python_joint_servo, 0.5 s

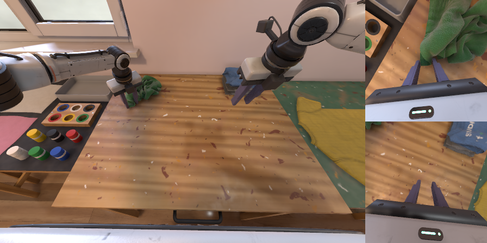R joints 104 50 -92 112 87 -84 -127, 495 -196 998, 31 6 -95, 17 -99 0, 37. L joints 92 26 -110 59 88 -71 -103, 643 270 841, 18 16 -97, 67 -75 0, 41. Torso joints 339. Base. Camera 147 1 1303, 63 1 -77, 1 -100 0
right.servo_j([1.808, 0.870, -1.598, 1.947, 1.522, -1.460, -2.223])
right.gripper.move(0.037)
left.servo_j([1.607, 0.454, -1.921, 1.023, 1.536, -1.239, -1.806])
left.gripper.move(0.041)
torso.move(0.339)
base.move(0.000, 0.000, 0.000)

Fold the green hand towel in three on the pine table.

left.servo_j([1.594, 0.452, -1.920, 1.012, 1.530, -1.229, -1.810])
left.gripper.move(0.031)
